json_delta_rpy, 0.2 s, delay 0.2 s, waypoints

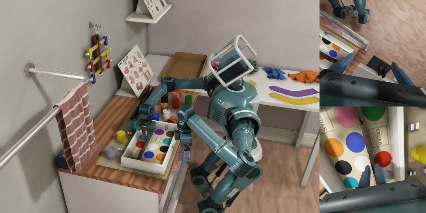R 507 -44 76, 0 0 -100, 93 -35 0, 15. L 351 328 290, -1 -1 -100, 0 100 -1, 110. Base. Camera 561 1368 1210, -8 -84 -54, -100 9 0

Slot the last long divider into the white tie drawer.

{"right": {"position": {"x": -0.9, "y": -29.8, "z": 33.0}, "rotation": {"roll": -0.3, "pitch": 0.2, "yaw": 0.1}}, "left": {"position": {"x": 0.3, "y": -0.2, "z": -0.1}, "rotation": {"roll": 0.4, "pitch": -0.5, "yaw": 0.0}}}
